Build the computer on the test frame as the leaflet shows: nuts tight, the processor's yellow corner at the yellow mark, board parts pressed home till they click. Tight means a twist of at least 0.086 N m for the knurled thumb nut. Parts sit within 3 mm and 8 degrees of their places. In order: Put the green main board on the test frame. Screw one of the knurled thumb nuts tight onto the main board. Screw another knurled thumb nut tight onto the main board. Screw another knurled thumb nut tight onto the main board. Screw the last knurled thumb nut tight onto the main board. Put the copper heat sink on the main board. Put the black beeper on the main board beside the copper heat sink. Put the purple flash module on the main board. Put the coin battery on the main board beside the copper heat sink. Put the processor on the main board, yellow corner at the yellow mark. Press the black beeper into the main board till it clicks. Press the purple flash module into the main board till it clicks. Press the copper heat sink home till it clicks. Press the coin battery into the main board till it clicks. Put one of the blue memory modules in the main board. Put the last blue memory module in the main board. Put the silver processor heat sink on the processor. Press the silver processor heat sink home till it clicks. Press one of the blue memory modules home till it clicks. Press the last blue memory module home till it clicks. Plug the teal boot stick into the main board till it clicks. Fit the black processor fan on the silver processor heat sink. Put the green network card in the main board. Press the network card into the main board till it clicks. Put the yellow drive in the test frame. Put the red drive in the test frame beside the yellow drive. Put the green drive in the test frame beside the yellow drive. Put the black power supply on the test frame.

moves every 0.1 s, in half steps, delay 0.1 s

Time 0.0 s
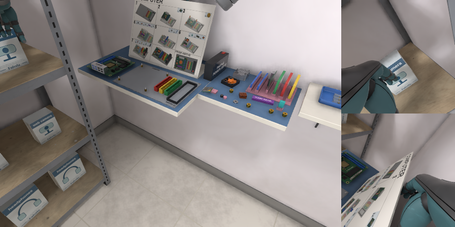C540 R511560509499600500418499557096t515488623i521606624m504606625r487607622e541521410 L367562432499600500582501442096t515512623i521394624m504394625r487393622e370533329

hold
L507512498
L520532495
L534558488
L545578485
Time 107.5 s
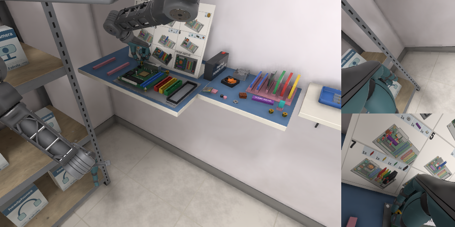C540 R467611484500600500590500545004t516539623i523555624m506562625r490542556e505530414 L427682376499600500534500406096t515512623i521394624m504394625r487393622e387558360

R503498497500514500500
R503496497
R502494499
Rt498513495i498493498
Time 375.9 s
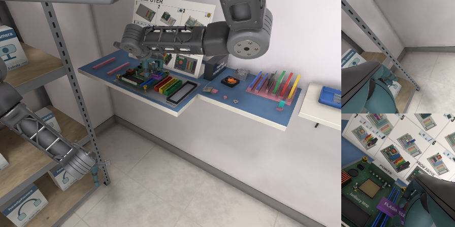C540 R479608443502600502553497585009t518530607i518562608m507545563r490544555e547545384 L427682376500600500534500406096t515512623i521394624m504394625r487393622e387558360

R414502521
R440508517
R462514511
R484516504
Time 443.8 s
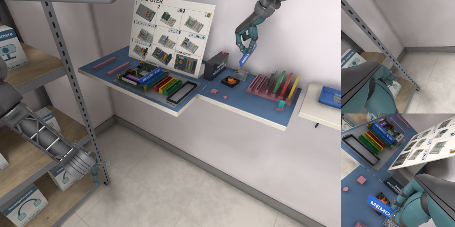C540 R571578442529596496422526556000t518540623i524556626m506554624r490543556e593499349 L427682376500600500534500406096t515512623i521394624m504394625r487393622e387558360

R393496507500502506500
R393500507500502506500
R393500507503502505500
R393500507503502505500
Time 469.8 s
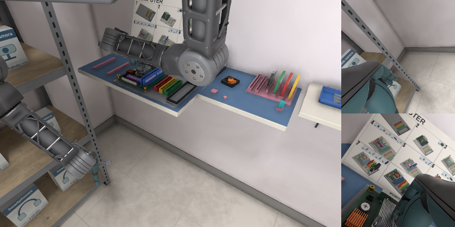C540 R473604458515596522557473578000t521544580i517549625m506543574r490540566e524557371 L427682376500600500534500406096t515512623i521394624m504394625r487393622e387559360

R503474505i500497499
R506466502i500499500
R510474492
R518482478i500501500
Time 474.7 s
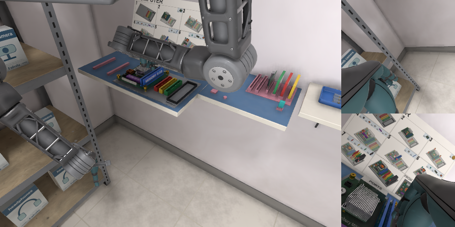C540 R485601446514597520556475579000t521544580i518547624m506543574r490540566e538555361 L427682376500600500534500406096t515512623i521394624m504394625r487393622e386558360

R501512498
R501522498
R501526496
R499524496500498500500
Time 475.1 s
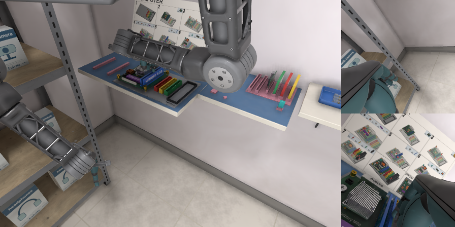C540 R485604446514597521556475579000t521544580i518548625m506543574r490540566e537555361 L427682376500600500534500406096t515512623i521394624m504394625r487393622e387558360

R500516494
Ri499501500
hold
hold
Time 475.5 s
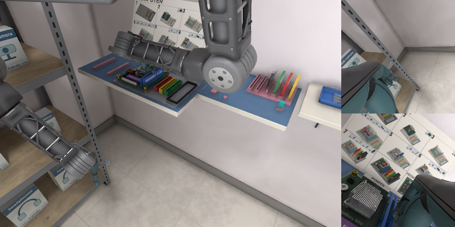C540 R485604446514597522555474579000t521544580i517547624m506543574r490540566e538555360 L427682376500600500534500406096t515512623i521394624m504394625r487393622e387558360

Ri499502501
R502516492
R503522490
R504530486i500501500
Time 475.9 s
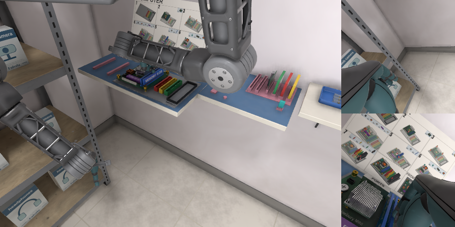C540 R485604446514597522555474579000t521544580i517548625m506543574r490540566e538555360 L427682376500600500534500406096t515512623i521394624m504394625r487393622e387558360

R505538483
R505544481i499500500
R506546479
hold
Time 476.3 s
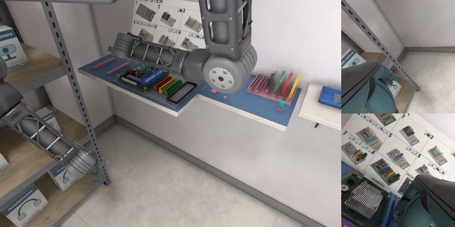C540 R485605446513596524555473579000t521544580i517548625m506543574r490540566e538555359 L427682377500600500534500406096t515512623i521394624m504394625r487393622e387558360

R505544481
hold
R506540485i500499500
R507526489
R507508496
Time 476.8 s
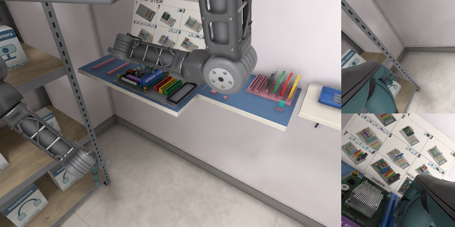C540 R485605446514596524555473579000t521544580i517549625m506543574r490540566e538556359 L427682377500600500534500406096t515512623i521394624m504394625r487393622e387559360

R506492502
R503474503i500498499e503496511
R501462504e505494512
R501464504i500501500
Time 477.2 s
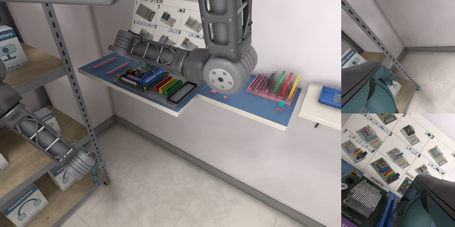C540 R485601446514597521555475579000t521544580i517546624m506543574r490540566e538555361 L427682376500600500534500406096t515512623i521394624m504394625r487393622e386559360

R500478500i500502501
Ri500502501
hold
hold
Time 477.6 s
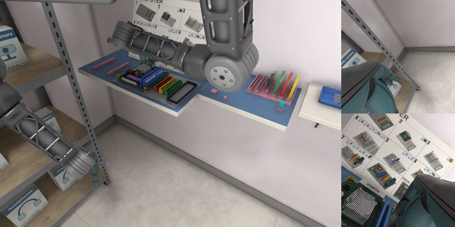C540 R485597446514597521555475580000t521544580i518547624m506543574r490540566e539555361 L427682376500600500534500406096t515512623i521394624m504394625r487393622e387558360

Rt500500502i499504501m500500501
Rt499498517i499518504m499501511
Rt497481538i501532505m499514534
Rt496458541i504546501m499544547
Rt496448525i505539498m501558538
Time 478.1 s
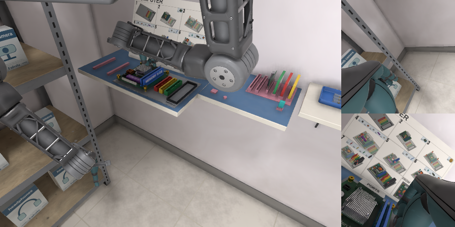C540 R485597446514597521555475580007t519537608i517568629m505548598r490540566e539555361 L427682376500600500534500406096t515512623i521394624m504394625r487393622e387558360

Ri505529495m501547517
Rt499481499i504517496m501527503
Rt499492498i502510497m501510499
Rt500497499
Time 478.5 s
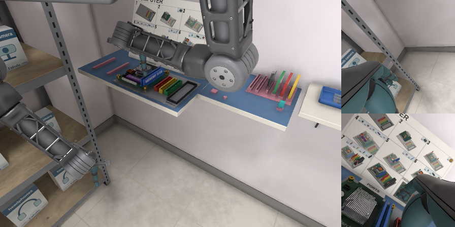C540 R485597446514597521555475580096t515490624i523602626m506604626r490540566e539555361 L427682376500600500534500406096t515512623i521394624m504394625r487393622e387558360

hold
R506496500t500516501i500489500m500488500
R516490496498500499500t500518501
R537484487498500501500t500516501i500490500m500488500
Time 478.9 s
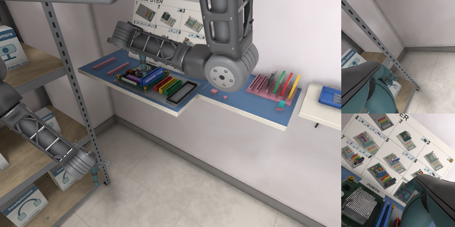C540 R486597446514597520555475580088t515496624i523597626m507600625r490540566e540555361 L427682376500600500534500406096t515512623i521394624m504394625r487393622e387558360

R558482478497500503500t500514500i500491499m500488500
R580486469495500503500t500515500i500488500m500488500e576470464
R594492465495500503500t500515500i500489500m500488500e587458459
R603498463495500503500t500511500i500488500m500488500e593446454
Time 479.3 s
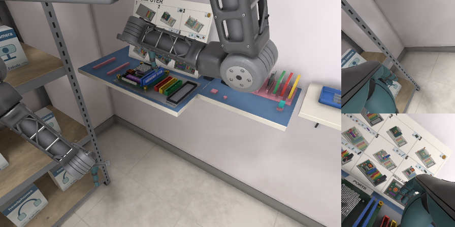C540 R499594441512598518556478580054t515515624i523583625m506585625r490540566e554549354 L427682376500600500534500406096t515512623i521394624m504394625r487393622e387558360

R605500462495498503500t500509500i500488500m500488500e593436452
R605500462495498503500t500508500i500488500m500488500e590426456
R605500462495500503500t500507500i500489500m500488500e587416461
R603500461495500503500t501511497i500494499m500494498r500500499
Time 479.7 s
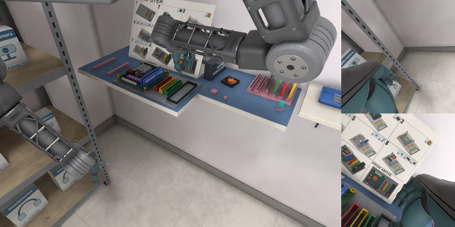C540 R521594432510598514555483582028t515527624i523569626m506570625r490540566e573534344 L427682376500600500534500406096t515512623i521394624m504394625r487393622e387558360

R603500463495500503500t500502500i500496500m500496500
R605500463495500503500t501513496i499492498m499493498r500500499
R605498463495498505500t503529487i498483494m499484494r500500497
R605498462493498504500t500505499i500496499m500497499r500501500
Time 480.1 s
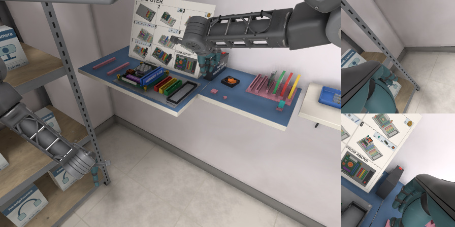C540 R542594424507599511556487582009t516537622i523560624m506562624r490540565e588510340 L427682376500600500534500406096t515512623i521394624m504394625r487393622e387558360

R605500462t499487504i501507502m501506502r500500501
R603500461495500503500m501509504
R603500461495500503500
R605498463493500502500
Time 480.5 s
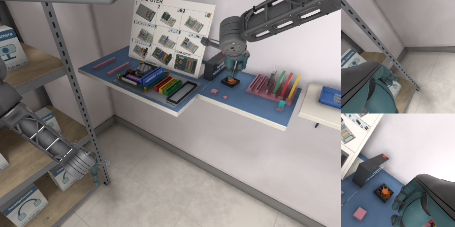C540 R564594416504600507555492583016t515532624i523563625m507563625r490540566e595483345 L427682376500600500534500406096t515512623i521394624m504394625r487393622e387558360

R605500463493498502500
R605504462495498505500
R606512460495500503500
R599524462495500503500
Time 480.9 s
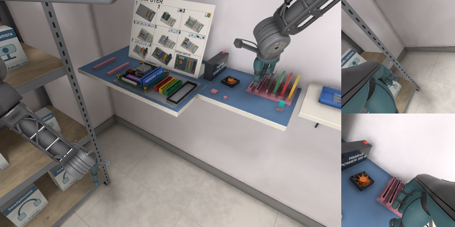C540 R586594408502600503554496584019t515530624i523564625m507564625r490540566e595467350 L427682376500600500534500406096t515512623i521394624m504394625r487393622e387558360

R587538467495500503500
R567542472495500503500
R546532483
R525520492498500499500
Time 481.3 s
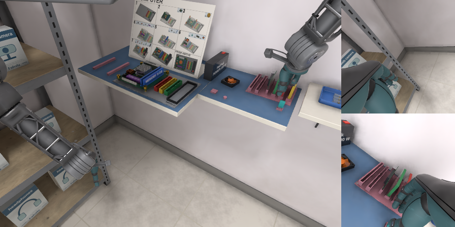C540 R602601401500600500555500584019t515530624i523564625m507564625r490540566e595470347 L427682376500600500534500406096t515512623i521394624m504394625r487393622e387558360

R509508496
hold
hold
hold
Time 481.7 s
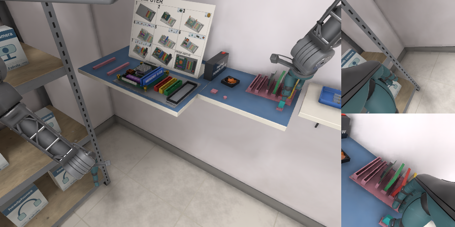C540 R604603400500600499554501584019t515530624i523564625m507564625r490540566e595471347 L427682376500600500534500406096t515512623i521394624m504394625r487393622e387558360

R500514500500508500500
R500528500500516500500
R498536499
R498532499
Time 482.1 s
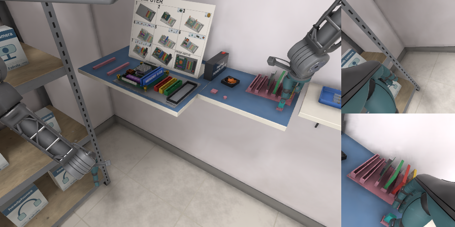C540 R604608400500600499560501580019t515530624i523564625m507564625r490540566e595477346 L427682376500600500534500406096t515512623i521394624m504394625r487393622e387558360

R500518500
R499506502
R501500502
hold
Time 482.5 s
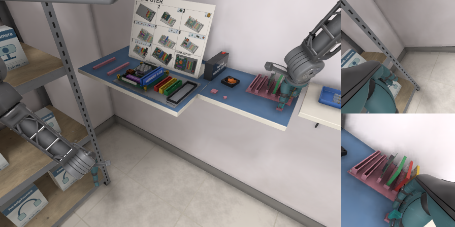C540 R604610401500600499560501580019t515530624i523564625m507564625r490540566e595480345 L427682376500600500534500406096t515512623i521394624m504394625r487393622e387558360

Rt500504500i500496500m500495500
hold
Rt499504500i500496500m500495500
Rt499504500i500496500m500495500
Ri500496500m500495500
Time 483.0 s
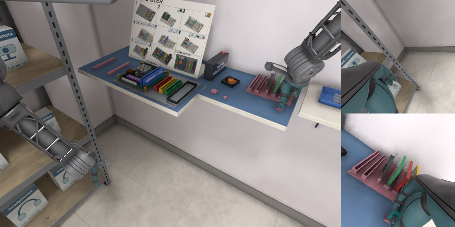C540 R604610401500600499560501580010t515534624i523560625m507559625r490540566e595480345 L427682376500600500534500406096t515512623i521394624m504394625r487393622e387558360

Rt500504500i500496500m500495500
Rt500499500i500495500m499500500
Rt501505499i500499500m499498499
Rt501513496i499496498m499494497r500500498
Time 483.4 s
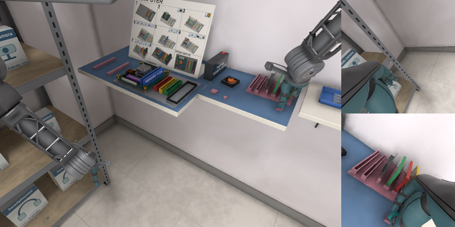C540 R604610401500600500560500580007t515534625i524556626m506556626r490540566e595480345 L427682376500600500534500406096t515512623i521394624m504394625r487393622e387558360

Rt502520492i498494496m500491495r500500497
Rt502520492i498491496m500490495
Rm499489495r500500497
R500498500r500500497
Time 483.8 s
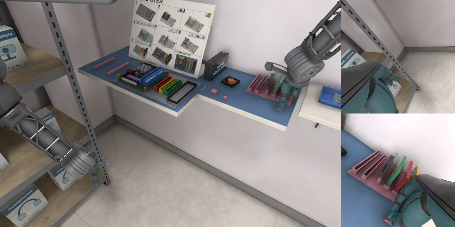C540 R604610401500600499560500580004t515537624i523557625m507556625r490540563e595480345 L427682376500600500534500406096t515512623i521394624m504394625r487393622e387558360

R500490500i498490497
R498478499r500501497
R500470500
R500468500
